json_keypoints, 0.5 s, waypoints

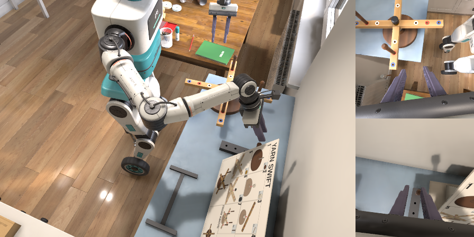R 646 -324 988, 46 -5 -88, -12 -99 0, 32. L 410 174 1014, 5 -36 -93, -99 -12 -1, 48. Base. Camera 437 -902 1810, -12 57 -81, 98 22 1
{"right": {"points": [590.5, -317.6, 1094.6, 649.2, -298.1, 988.5, 643.1, -349.9, 988.4]}, "left": {"points": [404.7, 216.9, 1126.3, 376.9, 169.9, 1014.2, 444.1, 178.0, 1014.6]}, "base": [0.0, 0.0, 0.000]}

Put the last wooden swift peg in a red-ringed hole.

{"right": {"points": [594.3, -329.2, 1074.6, 653.9, -312.9, 968.5, 645.0, -364.3, 968.4]}, "left": {"points": [405.1, 216.5, 1127.1, 377.5, 169.6, 1015.0, 444.1, 177.5, 1015.4]}, "base": [-0.1, 0.0, 0.000]}
